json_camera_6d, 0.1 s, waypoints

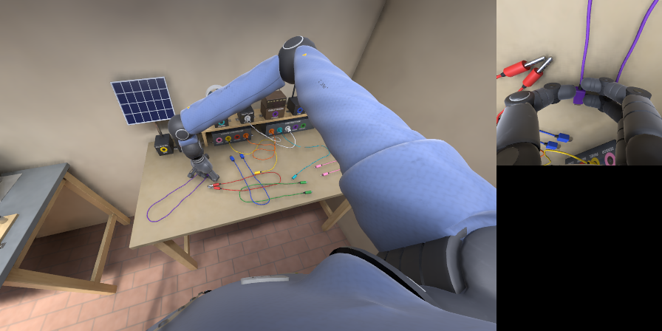R -211 58 884, 5 50 87, -85 -44 30, 8, tips 0 -16 158, 15 12 158, -15 17 159. Base. Head -15 49. Camera 1561, 0 -65 -76
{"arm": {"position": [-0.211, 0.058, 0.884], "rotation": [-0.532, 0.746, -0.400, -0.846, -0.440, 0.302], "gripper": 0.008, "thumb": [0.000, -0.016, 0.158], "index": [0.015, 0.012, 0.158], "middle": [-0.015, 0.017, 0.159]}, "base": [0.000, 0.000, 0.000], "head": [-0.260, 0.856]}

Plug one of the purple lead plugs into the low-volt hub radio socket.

{"arm": {"position": [-0.198, 0.038, 0.869], "rotation": [-0.529, 0.750, -0.397, -0.847, -0.438, 0.302], "gripper": 0.000, "thumb": [0.000, 0.006, 0.143], "index": [0.015, -0.004, 0.149], "middle": [-0.015, -0.005, 0.148]}, "base": [0.000, 0.000, 0.000], "head": [-0.251, 0.855]}
